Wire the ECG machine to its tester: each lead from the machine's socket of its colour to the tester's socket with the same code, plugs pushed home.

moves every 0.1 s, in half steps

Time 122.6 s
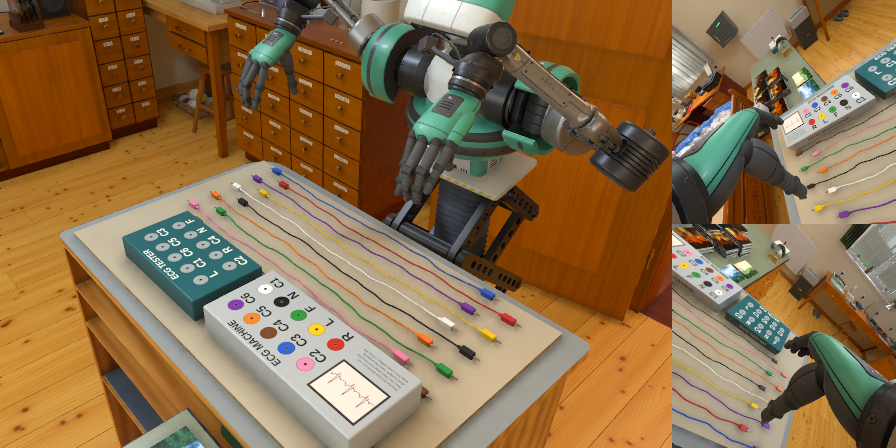C533 R473625562500600501430501429096t515488623i521606624m504606625r487607622l472604602e492585664 L542615458501600500570499571096t515512623i521394624m504394625r487393622l472396602e629615478

hold
Lm500502500
Li498500500m500519499r500511501l500502501
Li496500500m500544485r500542494l502524507
Li495500500m501555462r502563467l506554496
Lm502540456r503550448l507561468
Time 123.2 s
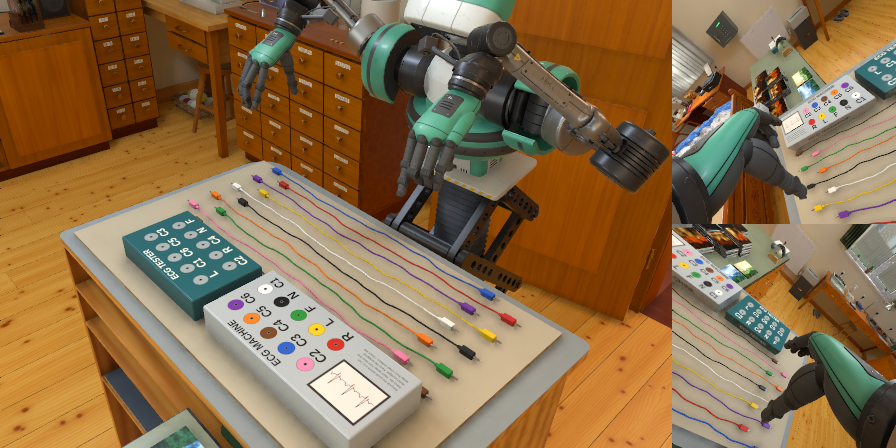C533 R473625562500600501430501429096t515488623i521606624m504606625r487607622l472604602e492585664 L542615458501600500570499571076t515512623i517395624m505448599r488450602l476438605e629615478

Li498500500r502523457l505538455
Lm501504488l501510466
Lm501501494l500499484
Lm500500495r500500498
Rm500498500 Lr500499496l501500497
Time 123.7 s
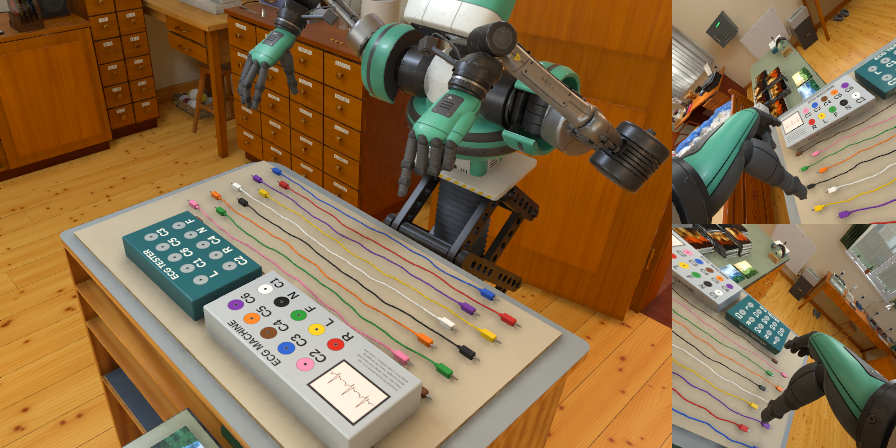C533 R473625562500600501430501429096t515488623i521606624m504606625r487607622l472604602e492585664 L542615458501600500570499571072t515512623i515394624m506456575r490461569l478461561e629615478

Ri498500500m500481499r500489501l500498501
Ri496500500m500456485r500458494l502476507 Lr500500498l500500499
Ri495500500m502445462r502437467l506446496 Lr500500499
Rm502459456r503450448l507439468
Ri498500500m502483469l505462455
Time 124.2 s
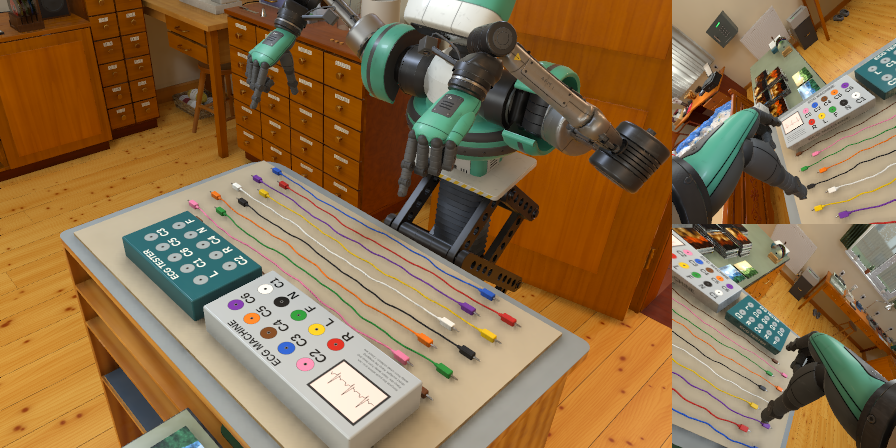C533 R473625562500600501430501429072t515488623i516604624m506545585r490540580l478541586e492585664 L542615458501600500570499571072t515512623i515394624m506456574r490460566l478461560e629615478

Rl501489465
Rm500499494l500500486
Ri500499500m500500496r500501495l500501494
R495510502t500506501i500494501 L506512496t500494502i500505502
R484528506t500511501i500489501 L516532490t500489502i500511502
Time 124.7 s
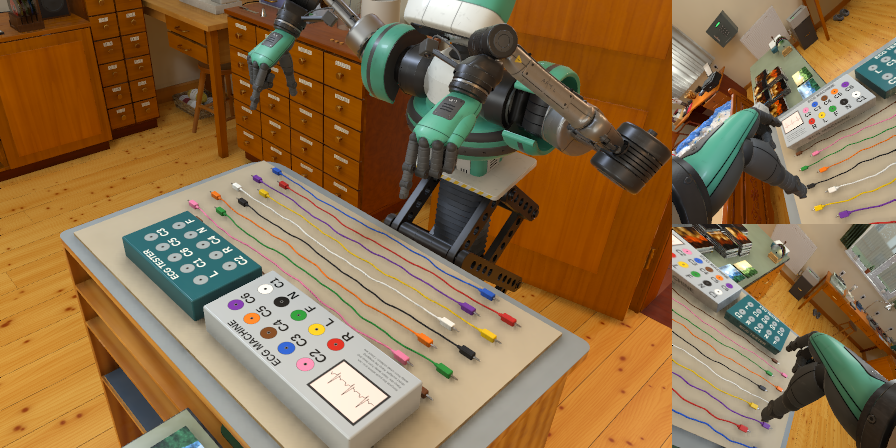C533 R472626562500600501430501429066t515491624i516601625m506544575r490541567l478539560e492585665 L543617458501600500570499571068t515509624i515397625m506456574r490460566l478461560e629616478

R471550506506500505500t500512501i500486501r500500499 L527560480494500495500t500489501i500511501
R459570507515500514500t500513500i500486500 L537584474485500486500t500489500i500512500
R454582507523502522500t500513500i500487500 L542598469479500479500t500491499i500510499
R454586509525502526500t500513500i500487500 L544600468476502475500t500490500i500512500
R455588510525502527500t500513500i500488500 L543600470475502474500t500488500i500512500
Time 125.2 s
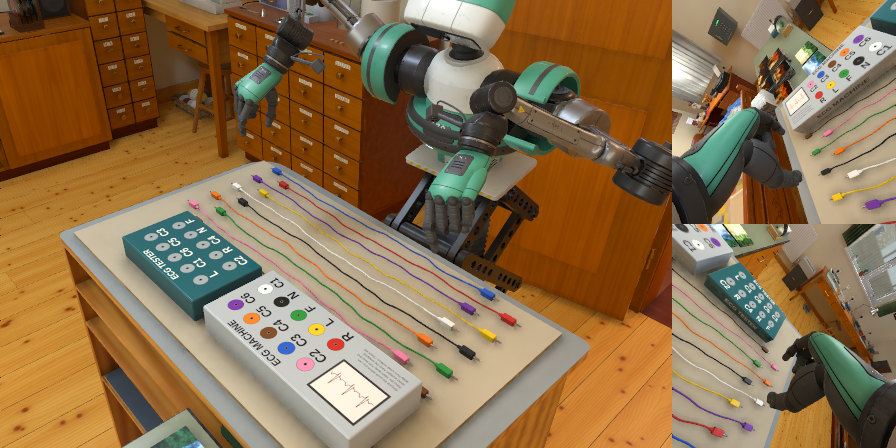C533 R460646565484597518429501429035t515512624i516579625m506544575r490540566l478539560e490584660 L554640450517597484571500570040t515492625i515417625m506456574r490460566l478461560e641623480

R457588510526502528500t500511500i500488500 L543602472473502474500t500488500i500512500
R472590513526500528500t500509500i500493500 L543604481473500474500t500490500i500512500
R489594519526500528500t500509500e475500432 L546604491473500474500t500491500i500507500
R508596526526500528500t500499500e457530437 L547604509473502474500t500491500i500504500e529514514
R525592530527502526500t501512497i501484496m500500498r500500498l500501498e449548435 L547600527473502474500t500497499i500506499
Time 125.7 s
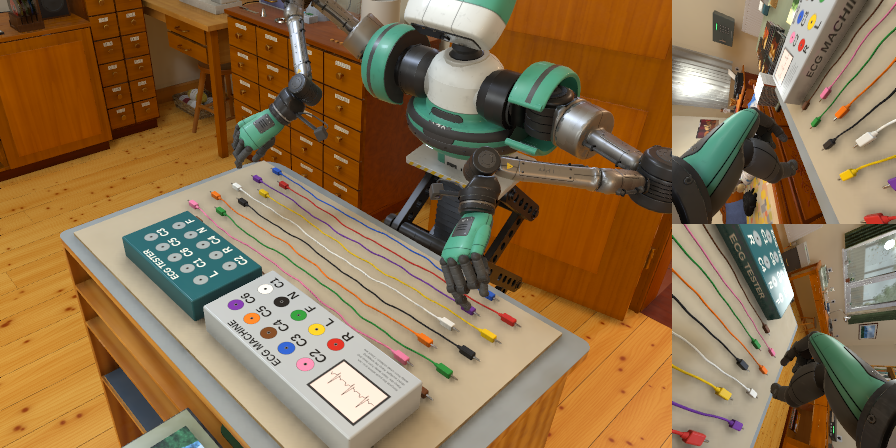C533 R456670571461583540429501430019t515523624i516570625m506544574r490540566l478539560e484583643 L567668447539583460572500570018t515476625i516430625m506457574r490460566l478461560e650629483

R534582530524502525500t500502500i499498500m501500500r500499500l501500500e452552439 L543590539476500477500t502480494i503524493m500500498r500499498l501499498
R536572526519500520500t501513497i501490497m500500499r500500499l501500499e459558442 L539580539480500482500t500499500i500501500m501500500r500499500l501500500
R528556520512500512500t503527490i504477490m500500497r500500498l500500498e468552465 L532562531488500488500t501483496i501513496m500500499r500500498l500500499
R521540517506500505500t500502500i500498500m499500500r500501500l500501500e481538480 L524546523495500493500t499507502i498488503m500500501r500500501l500500501
R514526513t499488503i498513504m500500502r500500501l500500501e490524489 L517528515t499506502
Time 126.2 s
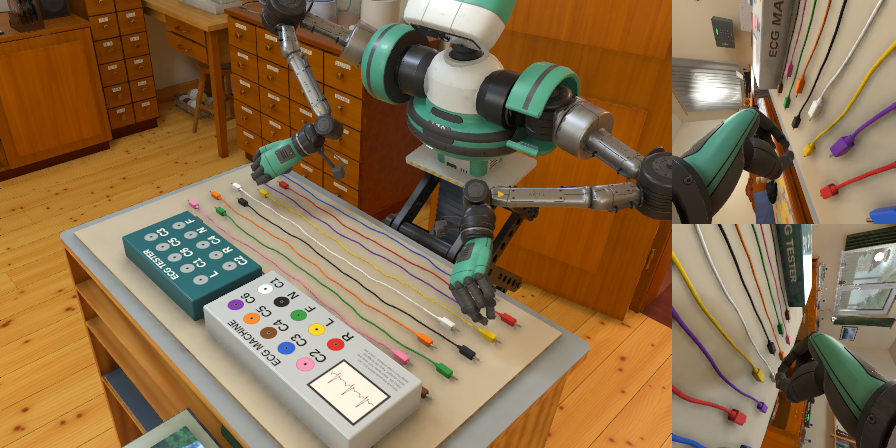C533 R463685577452572550428500430000t516538621i517555622m506543572r490540565l479540558e474596631 L576685454548572450572500570004t516467623i516440624m506456573r490460566l479461559e653633485

R508514506t498486504m500500502 L509514509m500500501
R503504504500500500500t499492502m500500501 L503506504
L502504501
R500500500
hold
R500500500
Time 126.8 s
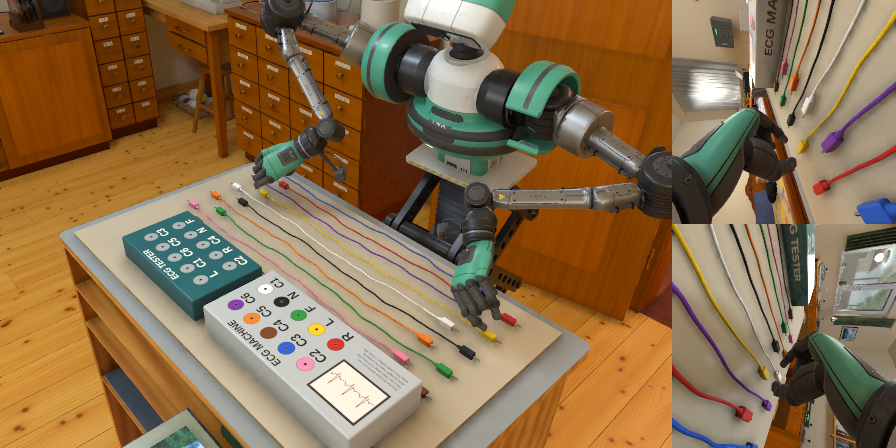C533 R464687578452572550428500430014t515526624i515567625m506544574r490540566l479539559e473597630 L577686455549572450572500570014t515474625i515433625m506456574r490460566l479461560e654633485

hold
hold
R500504500500502500500 L499504502
R502512501500504500500 L496510503
R502522501500506500500 L496518503
R502528501500506500500 L498522504499500502500
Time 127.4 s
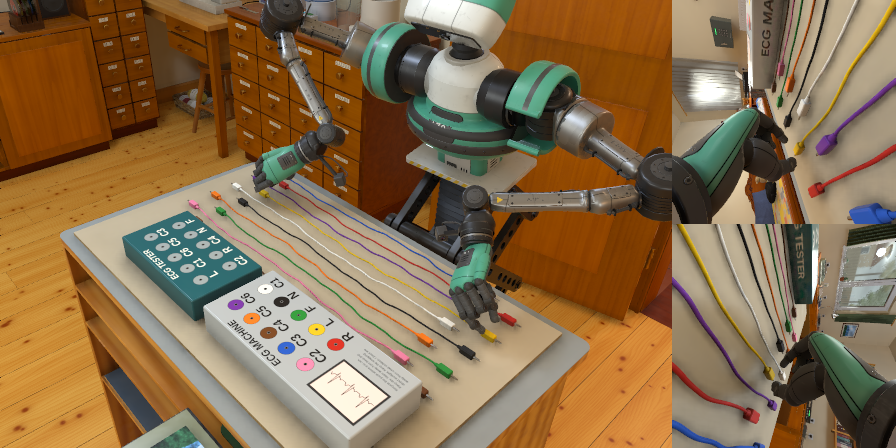C533 R464690578453572551426500433014t515526624i515567625m506544574r490540566l479539559e473599628 L576689456548572450572500570014t515474625i515433625m506456574r490460566l479461560e653634485

R502526501 L498522504
R502520501500502500500 L499516502
R501512503 L502510501
R499506502 L502506501
hold
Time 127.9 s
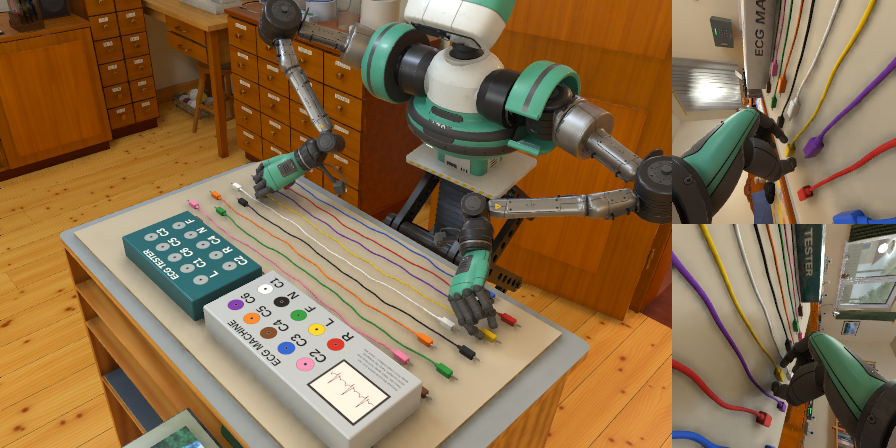C533 R464694578454572552425500434014t515526624i515567625m506544574r490540566l479539559e472601624 L576692456548572450572500570014t515474625i515433625m506456574r490460566l479461560e652635485

hold
R500500500
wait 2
Rt500504500i499498500 Lt500494500i499502500
R500500500t500506500i500497500 Lt500493500i500504500
Ri500496500 Lt500493499i500504500
Rt500505500i500496500 Lt500494499i500505500
Rt500505500i500496500 Lt500495500i500504500
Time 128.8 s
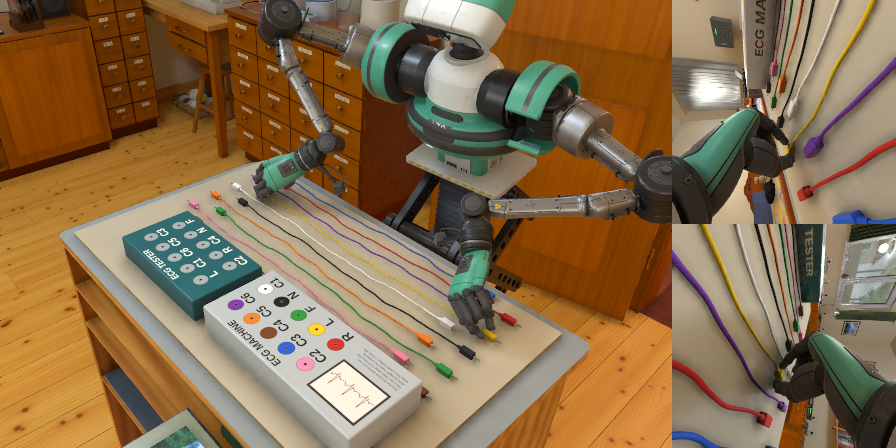C533 R464694578454572552425500434007t514532624i515563625m506543574r490540566l479539559e472601624 L576692456548572450572501570004t515466624i515437625m506457574r490460566l479461560e652635485

Rt501505500i501496500 Lt500497500i500505500
Rt501505500i501496500 Lt500501500i500501500
Rt501505500i501495500 Lt501490496i502511496m500500499r500500498l500500499
Rt501506498i501494498 Lt503480492i504520492m500500497r500500497l500500497
Rt502516493i503483493m500500497r500500498l500500498 Lt503473488i505525488l501500497
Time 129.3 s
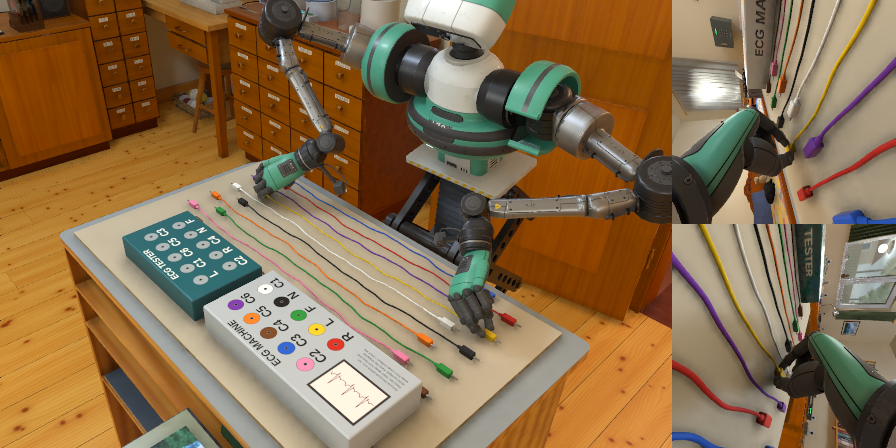C533 R464694578454572552425500434001t515536625i516561626m506543574r490540566l479539559e472601624 L576692456548572450572501570000t515463624i516441625m506456573r490460565l478461558e652635485

Rt503526488i504474488r500500497 Lm500500497r500500497
Rt502519492i503481492m500500497l501500497 L500500500i504525489m500500497r500500497l501499498
R502502501500500500500t502520492i503478491m500500497r500500497 Lm500500497l501500498
Rt504522491i503476489m500500497r500500497l501501498 Lm500500497r500500497l500500498
Rt504525489i503474488m500500497l500500498 Lt503483493i503517493m500500497l500500498
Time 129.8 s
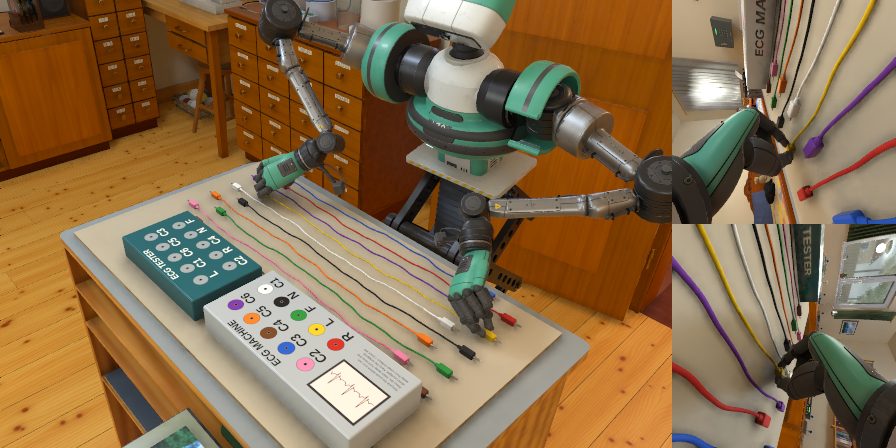C533 R464694578453572552425499434000t514538623i518560625m506544569r490540562l479539556e472601624 L576692456548572450572501570000t515462623i516441625m506456568r490460561l479460555e652635485

Ri503473487m500500497r500500497l500500498 Lt502490497i502510497m500500497r500499497l500500498
Rt505521491i504478490m500500497l500500498 Lm500500497r500499497l500499498
R501494498t505525489i505474488m500500497r500501497l500501498 L500494500m500500497l500499498
R501470498498500499500m500500497l500501498 L498472499502500501500i501511496r500499498
R496444489493502497500t505525489 L495442496505498507500
